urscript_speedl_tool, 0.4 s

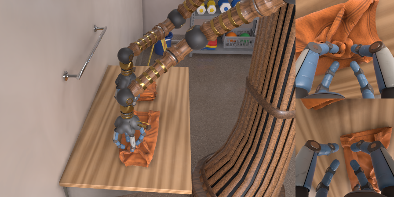R -133 978 1379, 0 100 0, 49 0 -87, 50, tips 0 -34 179, 34 0 179, 0 35 179, -35 0 179. L -118 1039 1094, 1 100 0, 32 -1 -95, 51, tips 0 35 179, 35 0 179, 0 -35 179, -35 0 179. Base. Camera 1080, -2 57 82, 100 3 0

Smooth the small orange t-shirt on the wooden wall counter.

speedl(in_tool([-0.033, -0.024, 0.000, -0.01, 0.00, -0.36]), a=5) # right
rq_move(189) # right
set_thumb([0.000, 0.000, 0.000]) # right
set_index([0.000, 0.000, 0.000]) # right
set_middle([0.000, 0.000, 0.000]) # right
set_ring([0.000, 0.000, 0.000]) # right
speedl(in_tool([-0.014, -0.009, -0.002, 0.02, 0.00, -0.02]), a=5) # left
rq_move(189) # left
set_thumb([0.000, 0.000, 0.000]) # left
set_index([0.000, 0.000, 0.000]) # left
set_middle([0.000, 0.000, 0.000]) # left
set_ring([0.000, 0.000, 0.000]) # left
set_base([0.000, 0.000, 0.000])
